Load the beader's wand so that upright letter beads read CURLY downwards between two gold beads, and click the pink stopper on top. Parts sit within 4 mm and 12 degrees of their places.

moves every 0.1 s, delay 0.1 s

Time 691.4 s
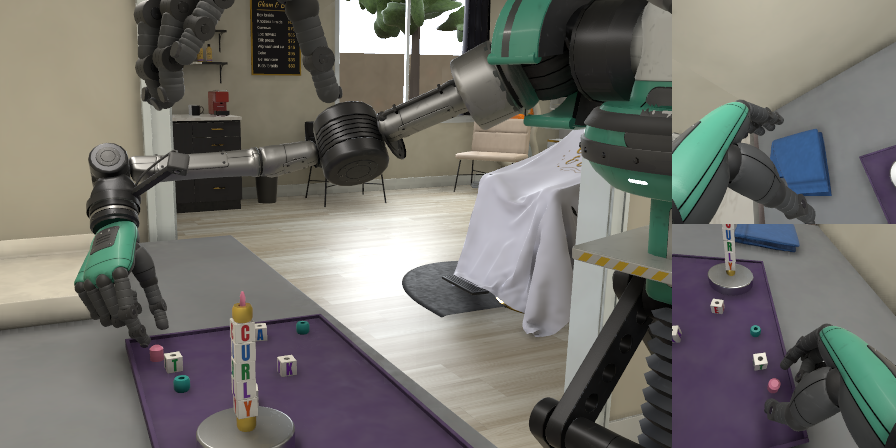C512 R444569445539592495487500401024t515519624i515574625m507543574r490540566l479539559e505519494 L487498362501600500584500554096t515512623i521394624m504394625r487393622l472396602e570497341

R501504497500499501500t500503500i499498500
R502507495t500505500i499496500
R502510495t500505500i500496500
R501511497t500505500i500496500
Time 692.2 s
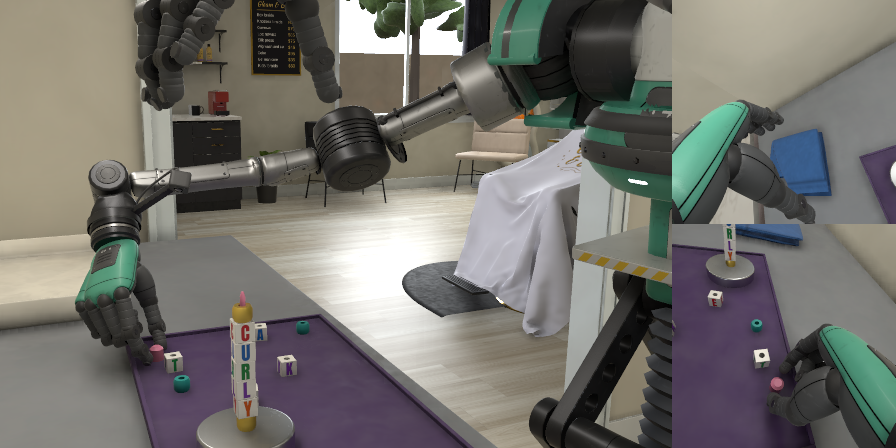C512 R445575443539592495488500401012t515528624i515567625m507543574r490540566l479539559e505521491 L487499362501600500584500554096t515512623i521394624m504394625r487393622l472396602e570497341

R500500500t500504500i500496500
Rt500504500i500496500
Rt500504500i501495500
R500498500t500505500i501495500
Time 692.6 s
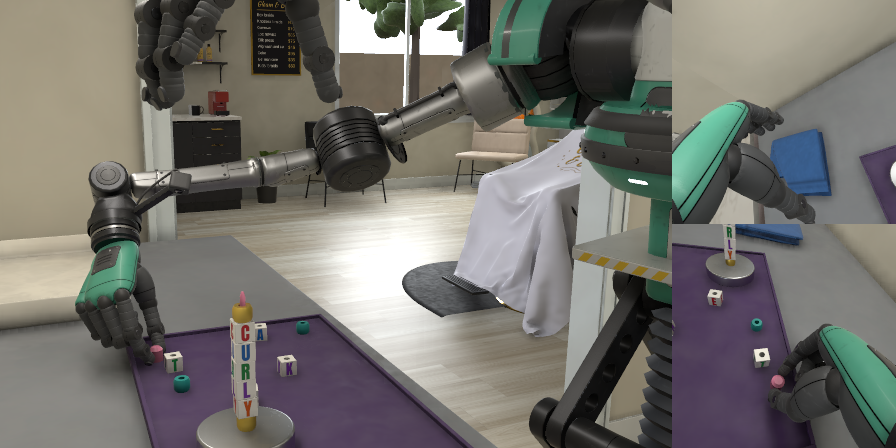C512 R445575443538592495488500401005t515532625i515563625m507543574r490540566l479539559e505521491 L487498362501600500584500554096t515512623i521394624m504394625r487393622l472396602e570497341

R500492500t500505500i501495500
R501484499500501500500t500504499i500497499
R505475493500505500500t501507497i501493497m500500498r500500497l500501498
R510469487500510500500t501510496i501490496m500500497l501500497
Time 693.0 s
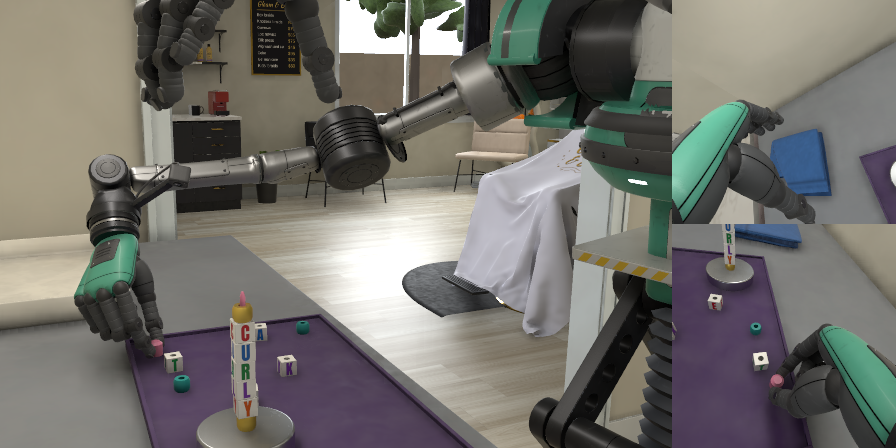C512 R445570443538592495486500401003t515534625i516561626m507543574r490540566l479539559e506520495 L487499362501600500584500554096t515512623i521394624m504394625r487393622l472396602e570497341

R516471479500515500500m500500497r500500497l501501497e514501534
R519475474500518500500t501512497i502489497m500500497r500500497l501501497
R521478472499519500500m500500497r500500497
R520479472499520500500m500500497r500500497l500500498
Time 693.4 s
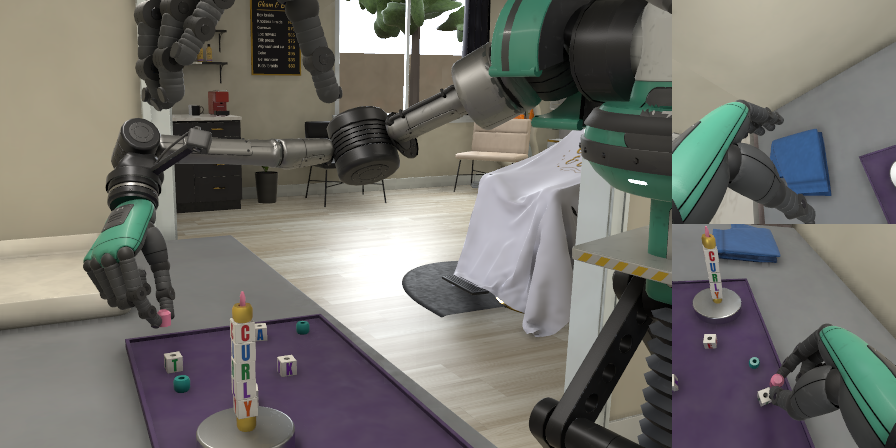C512 R452559433536592487464501407002t515535624i516560625m507544570r490540562l479540555e512520509 L487498362501600500584500554096t515512623i521394624m504394625r487393622l472396602e570497341

R519480474499519500500m500500497r500501497l500500498
R519480475499519500500
R519481475499519500500t501511496m500500497r500501497l500501498
R519480474499519499500
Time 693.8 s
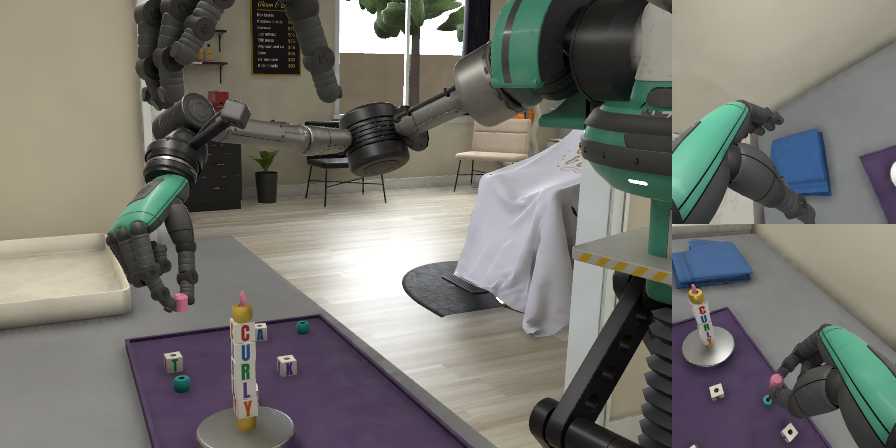C512 R461549420529592475436500423002t515535624i516560625m507544566r490541558l479540553e515518515 L487498362501600500584500554096t515512623i521394624m504394625r487393622l472396602e570497341

R519480474499519499500m500500497r500501498
R520480473500519500500
R521481472500520500500m500501498r500501499l500501499
R521480471500519499500
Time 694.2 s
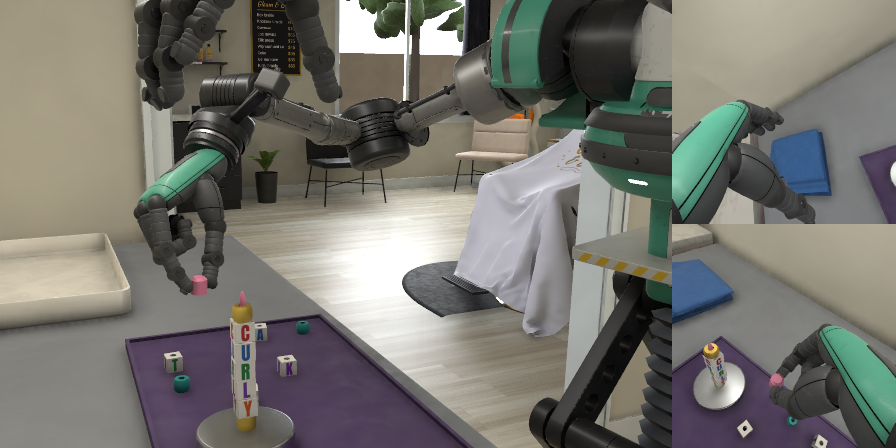C512 R469541409521592468417500444002t515535624i516560625m507544563r490542557l478541551e514518513 L487498362501600500584500554096t515512623i521394624m504394625r487393622l472396602e570497341

R521484470500516499500
R521488469500513500500
R517494475500508500500
R512499484
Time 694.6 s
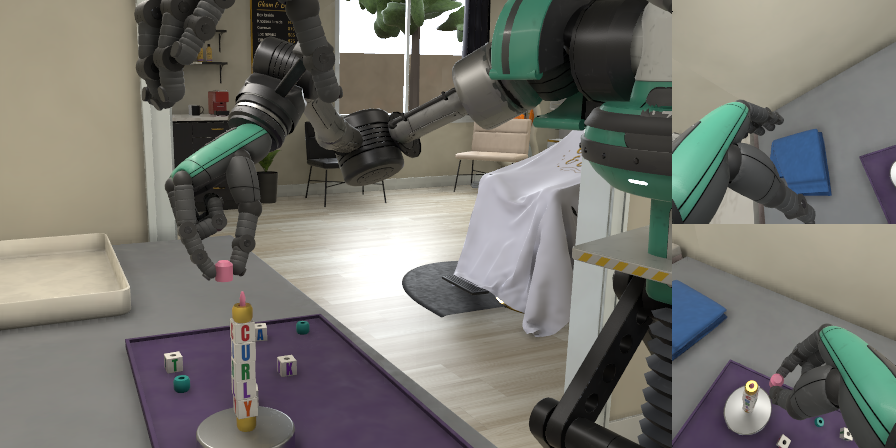C512 R477536397516592465408500460002t515535624i516560625m507545563r490542556l478542551e510523502 L487498362501600500584500554096t515512623i521394624m504394625r487393622l472396602e570497341

R506501493500500500500
R502500498
hold
hold
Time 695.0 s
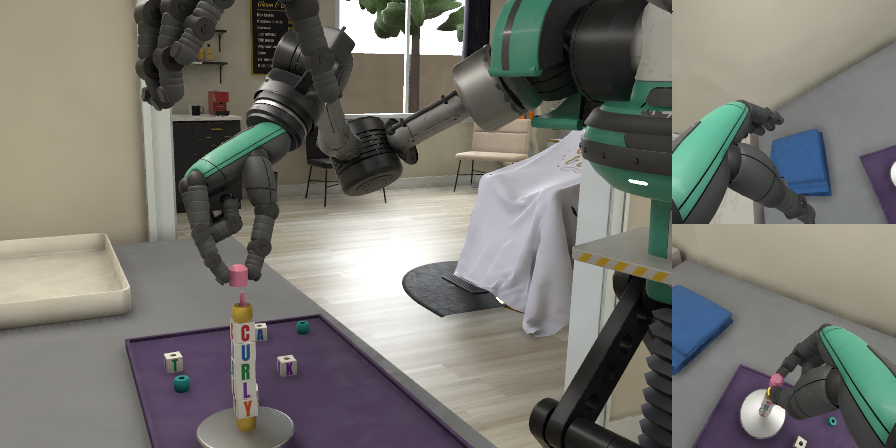C512 R479536394515592465408500461002t515535624i516560625m507545563r490542556l478542551e510524500 L487498362501600500584500554096t515512623i521394624m504394625r487393622l472396602e570497341

R501500502
R502501503
R502502503
R501503502
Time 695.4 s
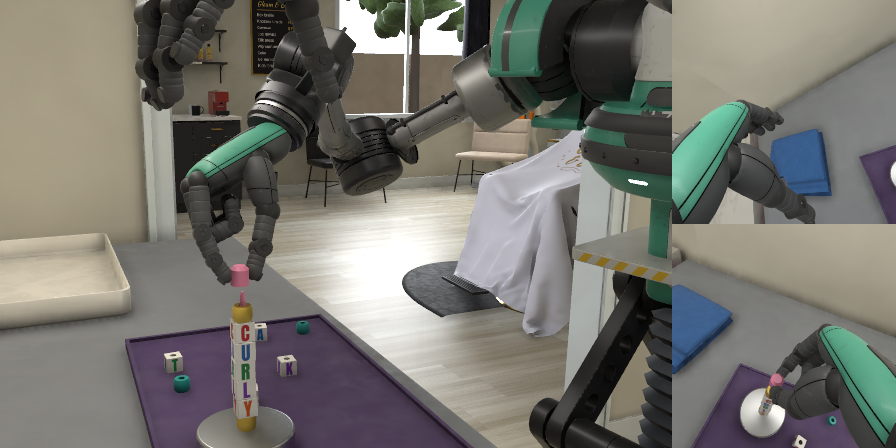C512 R480536395515592465408500461002t515535624i516560625m507545563r490542556l478542551e510524501 L487498362501600500584500554096t515512623i521394624m504394625r487393622l472396602e570497341

R500505501
R500506500
R500506500
R500506500t502511497
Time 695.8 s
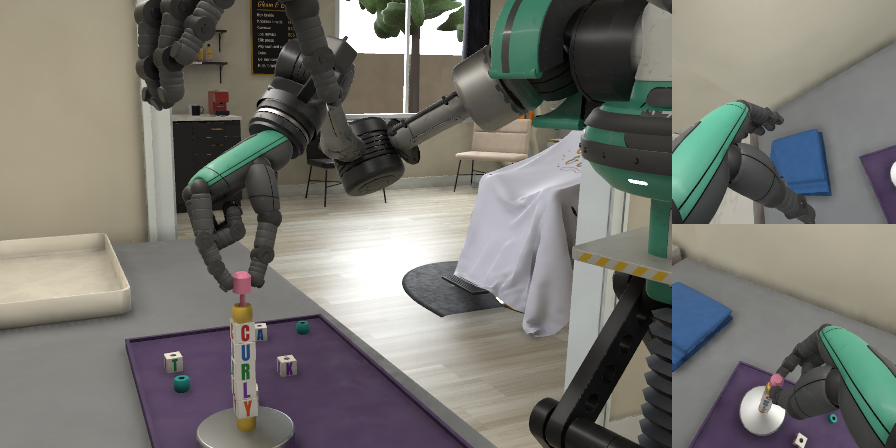C512 R480539395515592465408500461002t515535624i516560625m507545563r490542556l478542551e511525502 L487498362501600500584500554096t515512623i521394624m504394625r487393622l472396602e570497341

hold
hold
hold
R500500500t501506498i501494498
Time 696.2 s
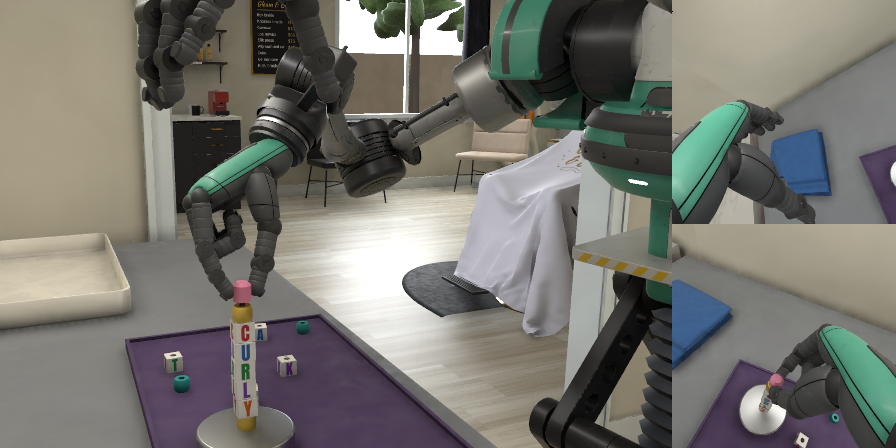C512 R480540395515592465408500461002t516535624i516560625m507545563r490542556l478542551e511525502 L487498362501600500584500554096t515512623i521394624m504394625r487393622l472396602e570497341

R500501500t499500500i500500501
Rt500499500i500501500
R501499500501500501500t500499500i500501500
R501496498507500503500t500498500i500502499
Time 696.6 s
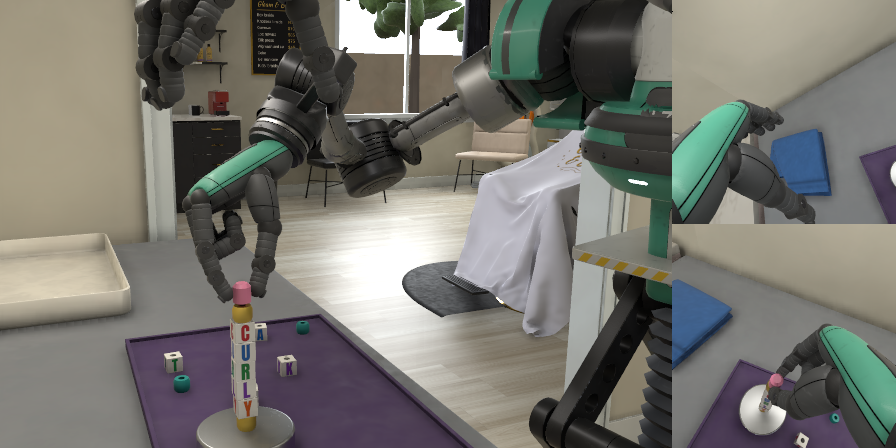C512 R480540396515593465408500461005t516533625i516562626m507545563r490542556l478542551e511525502 L487498362501600500584500554096t515512623i521394624m504394625r487393622l472396602e570497341

R500492496513500505500t500497500i500503500
R500490495516501507500t500494500i500506500m500499504r500500503l500499503
R500491495517501507500i499504500m500499506r500499504
R501491495517500507500t499496500m500500506r500497504l501498506
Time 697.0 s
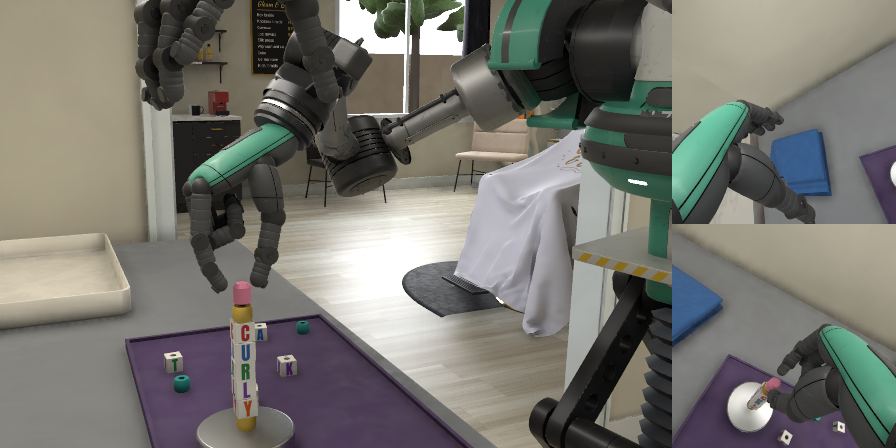C512 R479537394506599486408500462012t516528625i516567626m507544566r490542559l478541553e506522490 L487499362501600500584500554096t515512623i521394624m504394625r487393622l472396602e570497341

R501491496515500506500m499500506r500498505l500499503
R501494498509500504500m499500505r500499505l500500503
Rm500499504l500500502
Rm500500502
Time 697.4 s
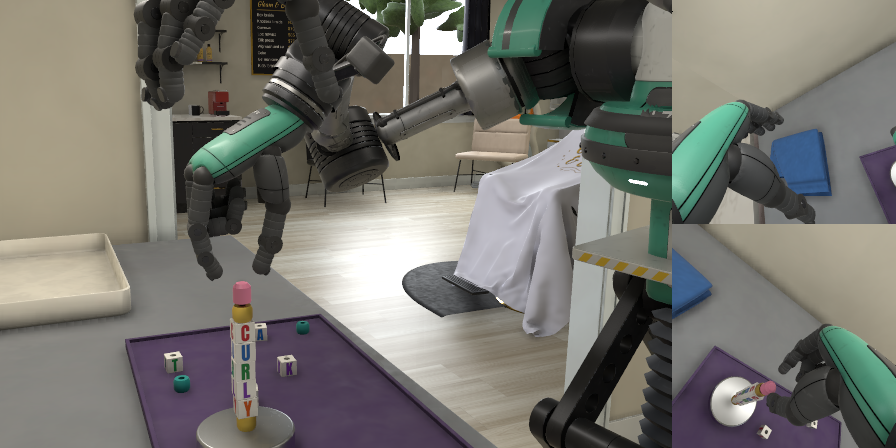C512 R479535394500600500408500462014t515526625i515567626m506543573r490540564l478540557e503520483 L487499362501600500584500554096t515512623i521394624m504394625r487393622l472396602e570497341

Rm500500502r500500502
Rt500504500i500497500l501499502
R500500500t500506500i500495500
R500501500t500506500i500495500
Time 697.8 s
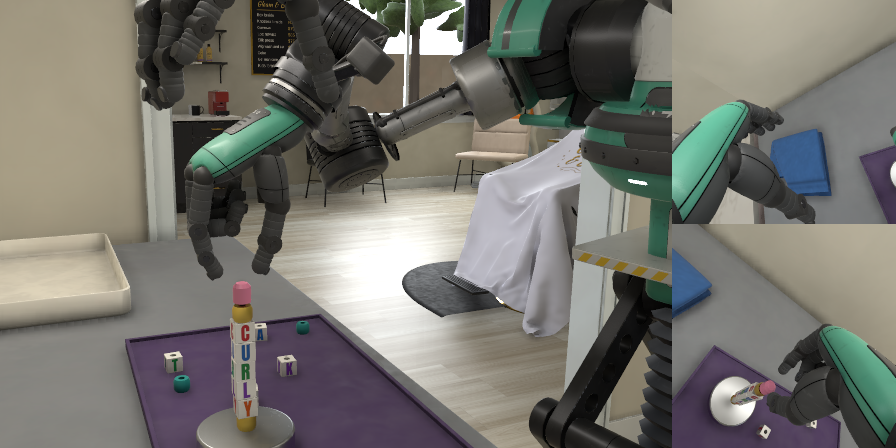C512 R479535394500600500408500462010t515529625i515565626m506543574r490540566l479539559e503520483 L487498362501600500584500554096t515512623i521394624m504394625r487393622l472396602e570497341

Rt500505500i500494500
R500501501t500505500i501494500
R500501501t500505500i501494500
R500501500t500505500i501494500
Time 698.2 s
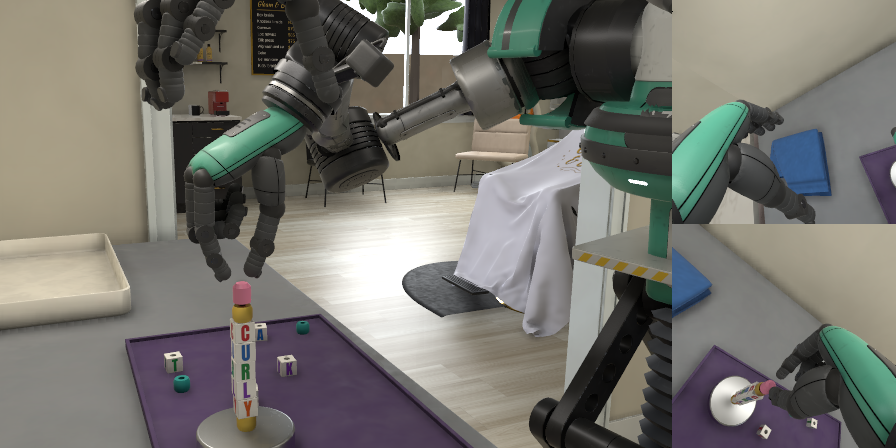C512 R479536394500600500408500462000t515535625i516558626m506543574r490540566l479539560e504520483 L487498362501600500584500554096t515512623i521394624m504394625r487393622l472396602e570497341

R501502500t500505500i500494500
Rt500505500i501494500
R500501500t500502499i500497499
R500501500t501510497i502490497m500500499r500500499l500500499
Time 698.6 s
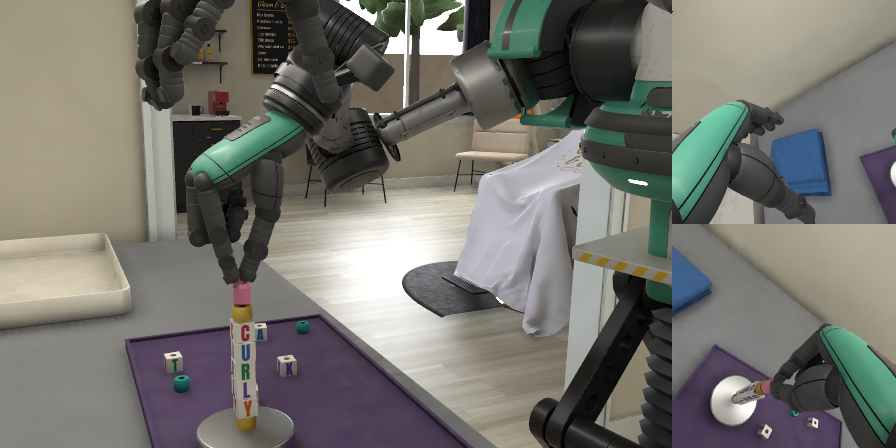C512 R479536394500600500408500462000t515540625i517553626m506543575r490540566l479539560e504520484 L487498362501600500584500554096t515512623i521394624m504394625r487393622l472396602e570497341

R500504500t501519492i503481492m500500497r500500497l500500498
R500506500t501511496i502488496l501500497
R500509500t501509497i501491497m500500497r500500497e500500503
R500512500t501507498i500493497m500500497r500500497l501500497
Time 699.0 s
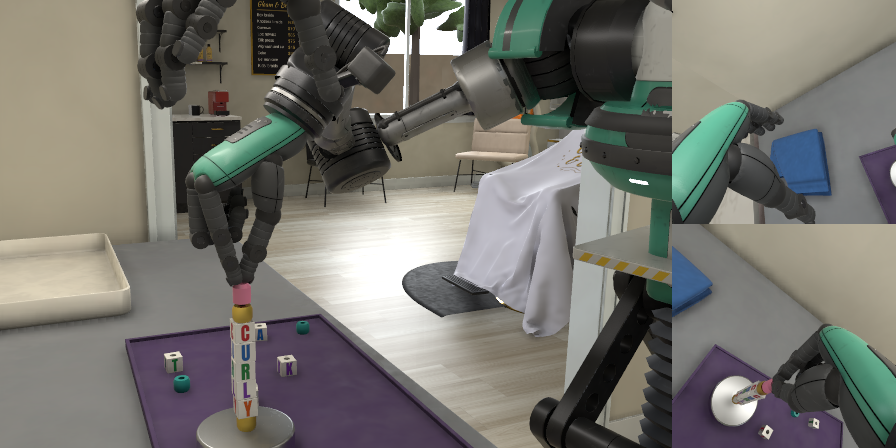C512 R480537394499600499408499462000t515541624i517551625m506543571r490540563l479539557e504520484 L487498362500600500584500554096t515512623i521394624m504394625r487393622l472396602e570497341

R499515500r500501498l500501499
R499516500
Rt502512497i501493497
Rt502512497m500500501
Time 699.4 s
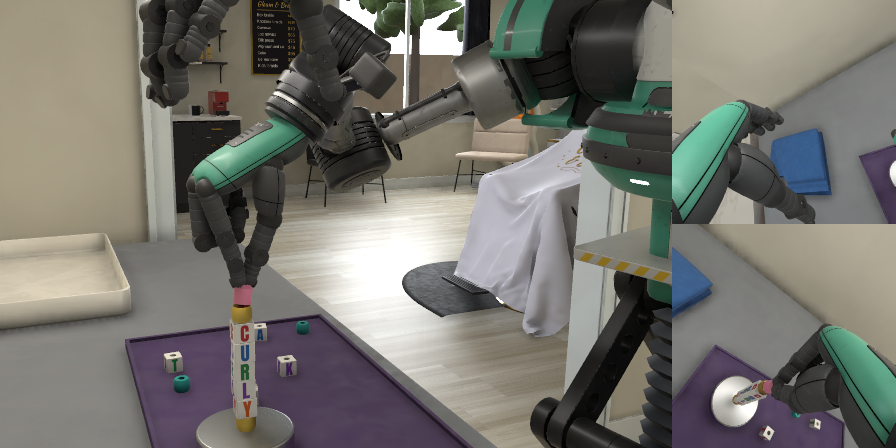C512 R479537394499600498408498462000t514539625i517548624m506543569r491541562l479540556e504520485 L488498362500600500584500554096t515512623i521394624m504394625r487393622l472396602e570497341

Rr499500501
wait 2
R500508500t502506498i500500499m500500501r500500501l500500501
R500502500t502496499i499511501m500500503r500500502l500500502
R499499500t502489499i498520501m500500504l500499503
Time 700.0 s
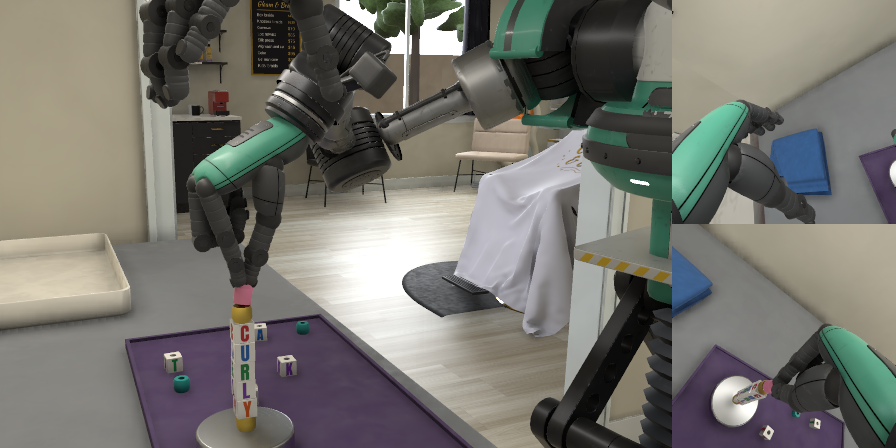C512 R480537394500600499408499462000t514539625i517549625m506543571r490540563l479540557e504520484 L487498362500600500584500554096t515512623i521394624m504394625r487393622l472396602e570497341

R500498500t501487500i498519500r500500502
R501496500t500488500r500500502
Rt500495500i500504500
Rt500499500
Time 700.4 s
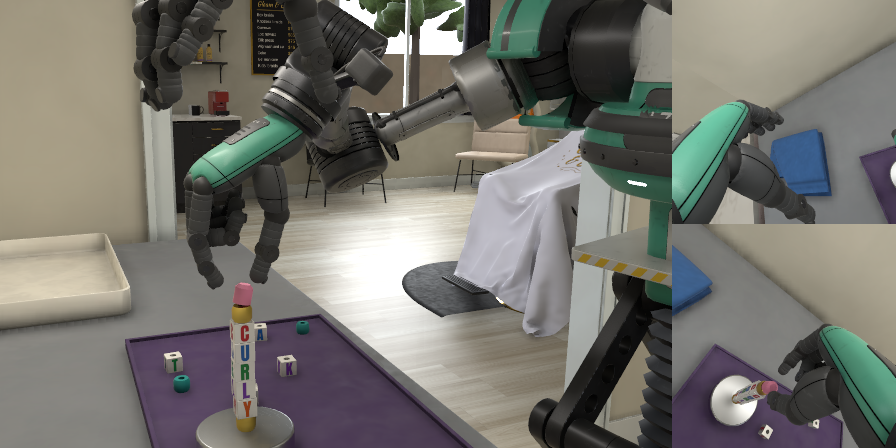C512 R479536394500600500408500462015t515525624i515568625m506543574r490540566l478539559e503520484 L487498362501600500584500554096t515512623i521394624m504394625r487393622l472396602e570497341

R500501500t500501500i500499500
R499504500
R500507500
R501509500
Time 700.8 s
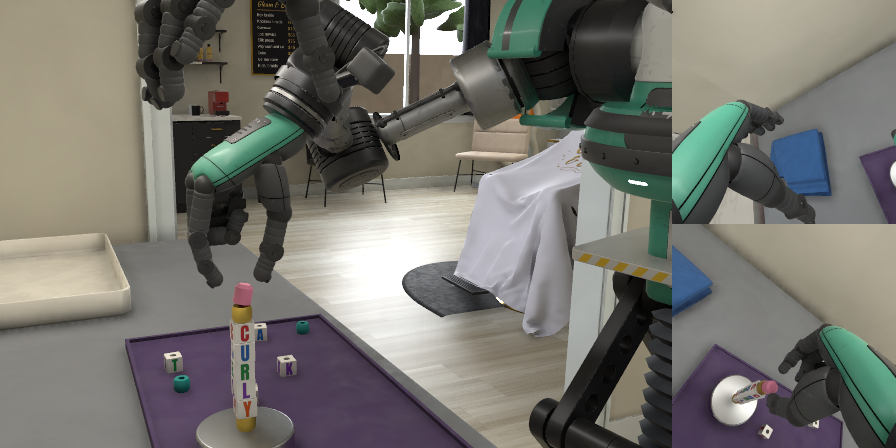C512 R479537394500600500408500462014t515526624i515567625m506543574r490540566l478539559e504520484 L487498362501600500584500554096t515512623i521394624m504394625r487393622l472396602e570497341

R501509501
hold
R500501500
hold
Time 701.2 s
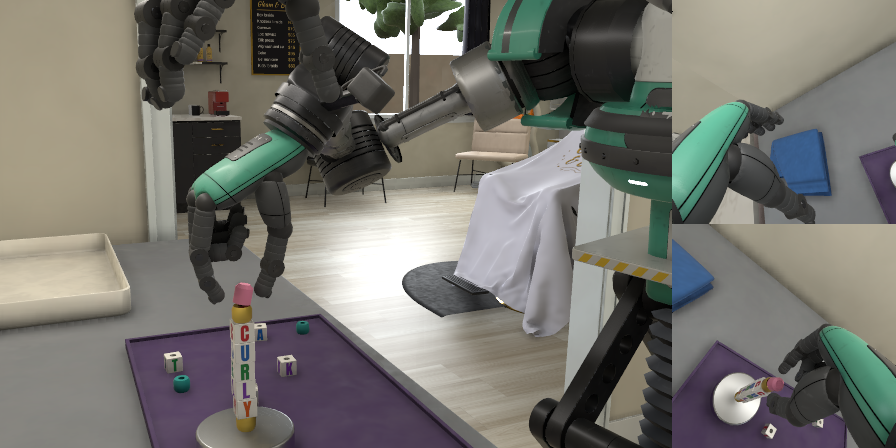C512 R479540394500600500408500462014t515526624i515567625m506543574r490540566l478539559e504521485 L487498362501600500584500554096t515512623i521394624m504394625r487393622l472396602e570497341

hold
Rt500502500i500498500
Rt500505500i500496500
Ri500496500
Rt500504500i500495500
Rt500504500i500495500
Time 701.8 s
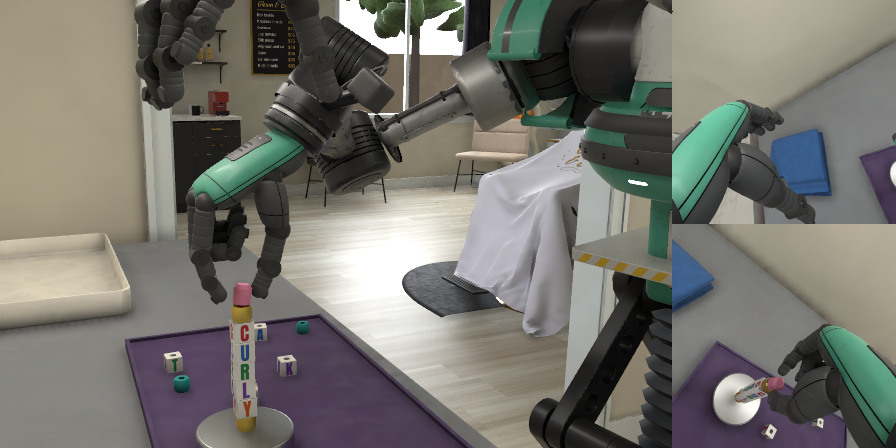C512 R479540394500600500408500462008t515530624i516564625m506543574r490540566l478539559e504521485 L487498362501600500584500554096t515512623i521394624m504394625r487393622l472396602e570497341

Rt500499500i500495500
Ri500495500
Ri501495500
Rt500504499i500497499
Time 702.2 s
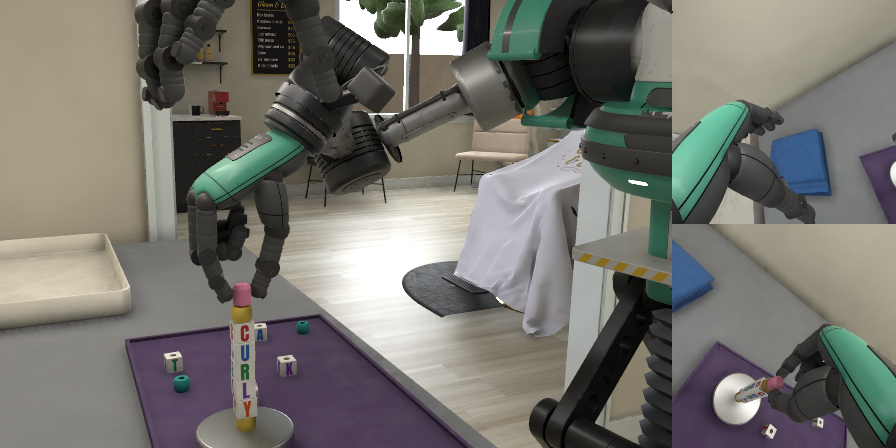C512 R479540394500600500408500462006t515530624i516559626m506543574r490540566l478539559e504521485 L487498362501600500584500554096t515512623i521394624m504394625r487393622l472396602e570497341

Rm500500498r500500498l500501499
Rm500500497l500501498
R501499500r500500497
R500498500m500500498
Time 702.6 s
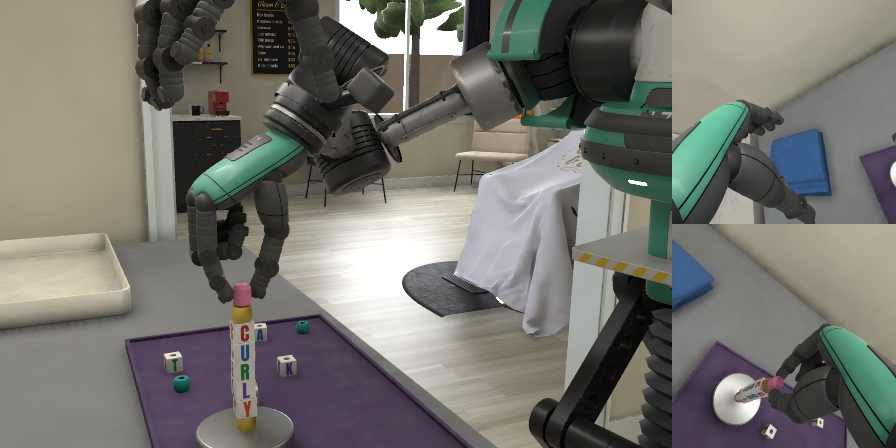C512 R479540394500600500408500462005t515531624i516559625m506543572r490540564l478540558e504521485 L487498362501600500584500554096t515512623i521394624m504394625r487393622l472396602e570497341

R500497500l501500499
R500496500
hold
hold
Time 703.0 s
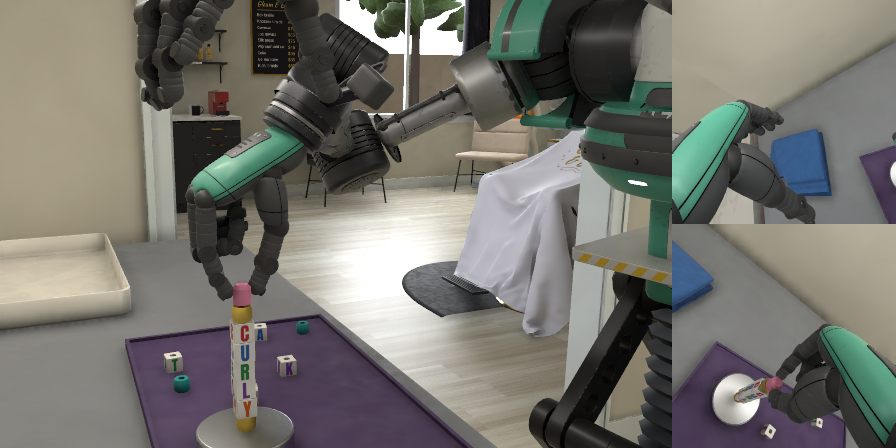C512 R479539394500600500408500462006t515531624i516559626m506544571r490540563l479540557e504521485 L487498362501600500584500554096t515512623i521394624m504394625r487393622l472396602e570497341

hold
Rt500501500i500499500
R501500500t501500500i500501500
Rt500499500
Rt500498500i500502500
R500496500t500497500i500502500
R500492500t500497500i499503500
R500485500t500492500i499510500m500500501r500500501l500500501
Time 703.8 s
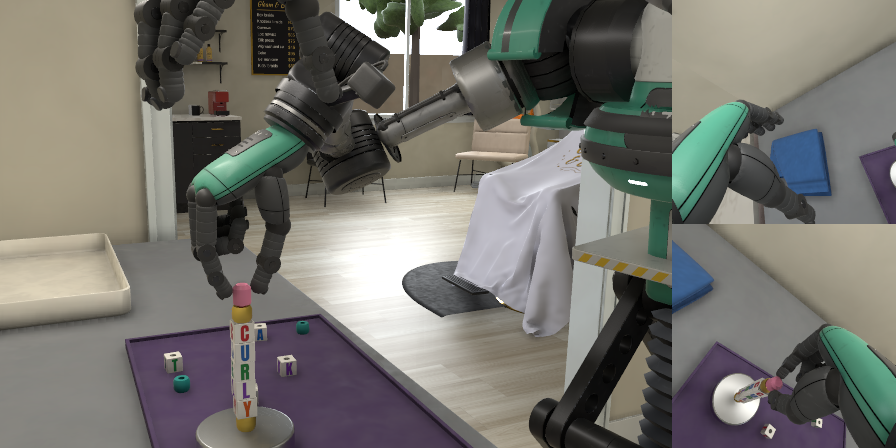C512 R479538394500600500408500462009t515528624i516561626m506544571r490540563l479540557e504521484 L487498362501600500584500554096t515512623i521394624m504394625r487393622l472396602e570497341

R501479502t500487500i499515500m500500502r500500502l500500502
R505475508t500484500i500518500m500500502
R510475517t500485500i500516500m500500502r500500502
R516480527t500492500l500499501
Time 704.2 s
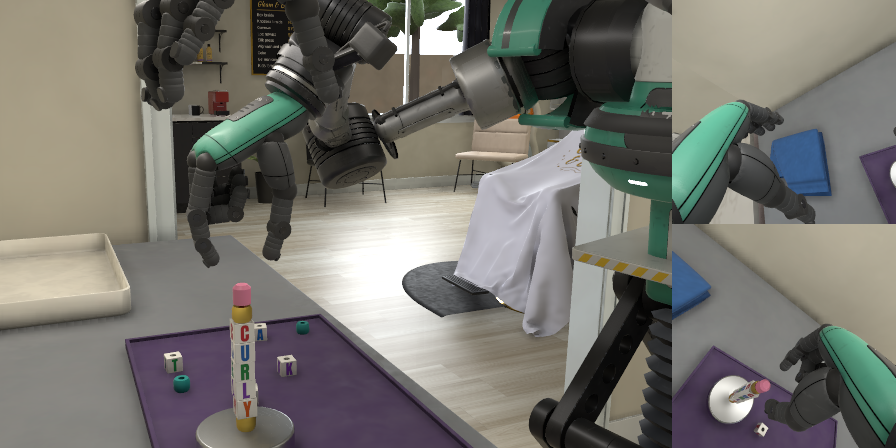C512 R481529397500600500408500461032t515514624i515578626m506544573r490540564l479540558e502518485 L487499361501600500584500554096t515512623i521394624m504394625r487393622l472396602e570497341

R520487534r500500501e503493529
R521491535r500500501e504489533
R519493531e503484533
R514495522e503486525
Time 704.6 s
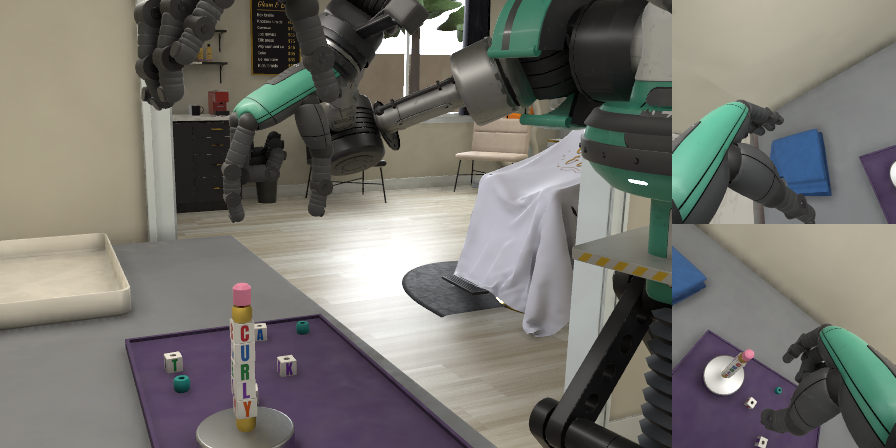C512 R489524410499600499408499462041t515508624i515585626m506544574r490540566l478539559e504513498 L487498362501600500584500554096t515512623i521394624m504394625r487393622l472396602e570497341

R509497514
R504498507
hold
hold
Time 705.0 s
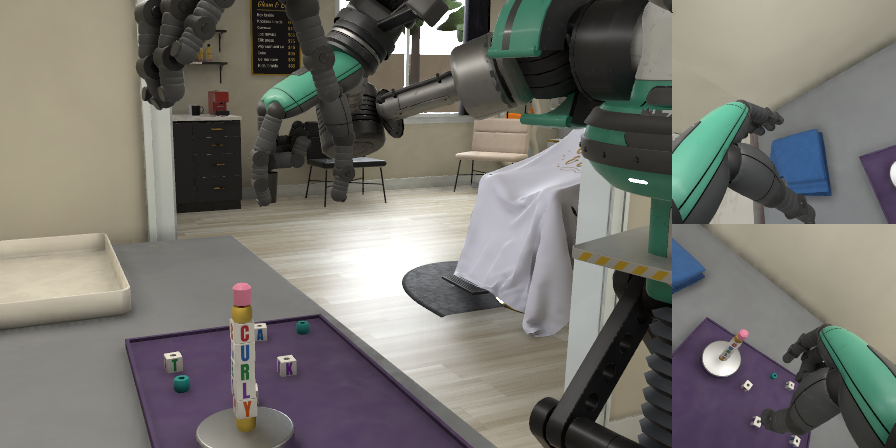C512 R492523416499600500408499462041t515508624i515585626m506544574r490540566l478539559e505511502 L487499362501600500584500554096t515512623i521394624m504394625r487393622l472396602e570497341

R500500500
hold
hold
hold
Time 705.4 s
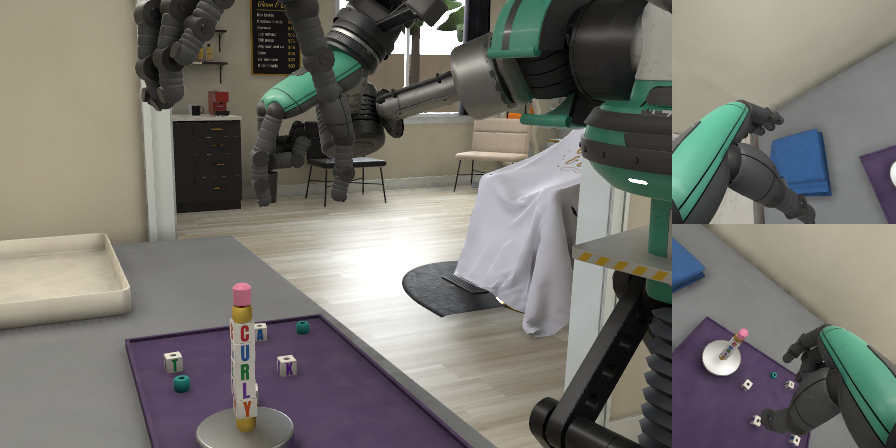C512 R492523416500600500408500462041t515508624i515585626m506544574r490540566l478539559e505511502 L487499362501600500584500554096t515512623i521394624m504394625r487393622l472396602e570497341

hold
hold
hold
hold
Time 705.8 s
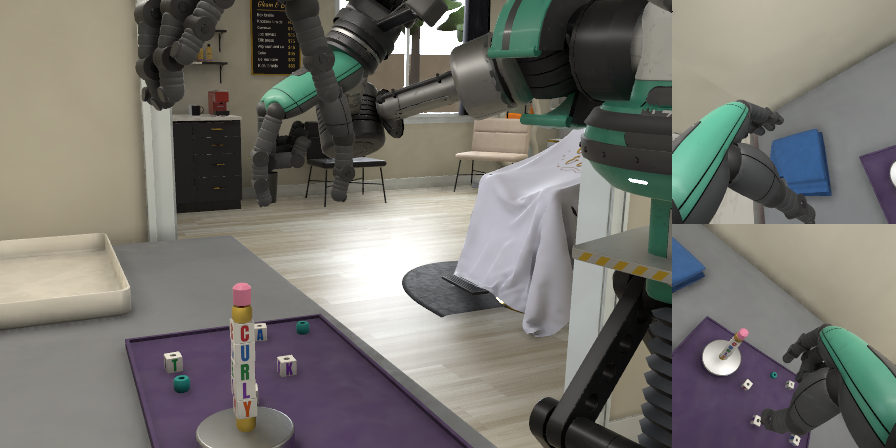C512 R492523416500600500408500462041t515508624i515585626m506544574r490540566l478539559e505511502 L487498362501600500584500554096t515512623i521394624m504394625r487393622l472396602e570497341

done
